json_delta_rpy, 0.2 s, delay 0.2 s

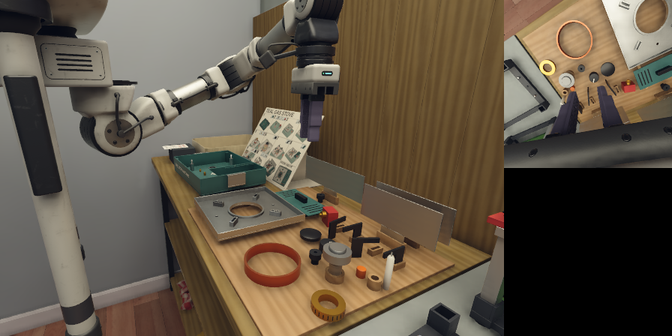R 532 -326 1129, -1 0 -100, 42 91 -1, 28. Base. Camera 139 -685 1217, 56 78 -29, 81 -58 1

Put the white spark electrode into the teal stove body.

{"arm": {"position": {"x": 13.2, "y": -38.7, "z": -31.3}}}
